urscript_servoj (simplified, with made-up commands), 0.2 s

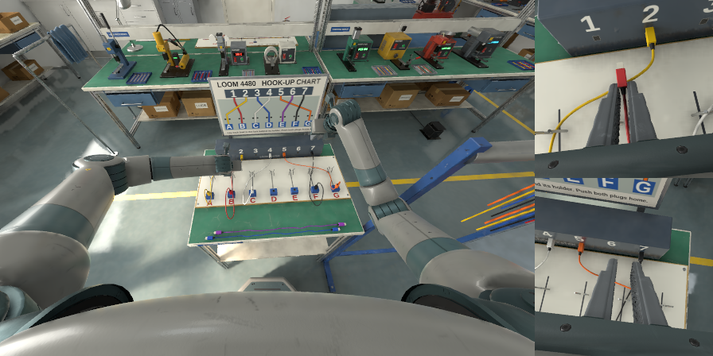R joints 38 20 -23 101 24 -95 23, 743 -217 1047, 54 7 -84, 8 -100 -3, 19. L joints 62 32 -99 89 24 -59 87, 718 186 857, 59 4 -81, 7 -100 0, 11. Torso joints 880. Base. Head 0 54. Camera 130 0 1594, 58 0 -82, 0 -100 0
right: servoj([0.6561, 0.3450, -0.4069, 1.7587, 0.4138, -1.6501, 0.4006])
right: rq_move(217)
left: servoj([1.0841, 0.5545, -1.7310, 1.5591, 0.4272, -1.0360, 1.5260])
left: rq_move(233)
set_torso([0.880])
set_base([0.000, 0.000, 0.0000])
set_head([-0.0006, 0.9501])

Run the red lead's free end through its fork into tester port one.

right: servoj([0.7393, 0.3372, -0.4200, 1.6710, 0.4215, -1.7081, 0.3823])
left: servoj([1.0518, 0.5432, -1.7272, 1.5127, 0.3339, -1.0055, 1.5633])
left: rq_move(255)
set_base([0.000, 0.000, -0.0001])
set_head([-0.0018, 0.9498])
